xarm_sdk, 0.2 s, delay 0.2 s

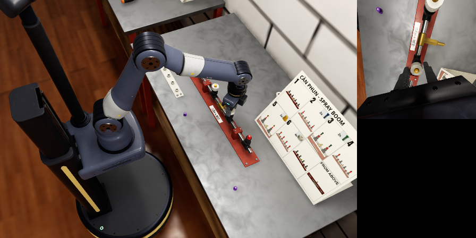R 536 -140 119, 0 0 -100, 86 50 0, 38. Base. Camera 57 -695 1130, 22 50 -84, 92 -40 0
arm.set_servo_cartesian([535.6, -139.9, 119.0, 180.0, 0.3, 120.2])
arm.set_gripper_position(291)
base.move(0.0, 0.0, 0.0)

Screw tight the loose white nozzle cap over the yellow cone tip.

arm.set_servo_cartesian([535.7, -140.1, 119.3, 180.0, 0.1, 175.6])
base.move(0.1, -0.2, 0.0)
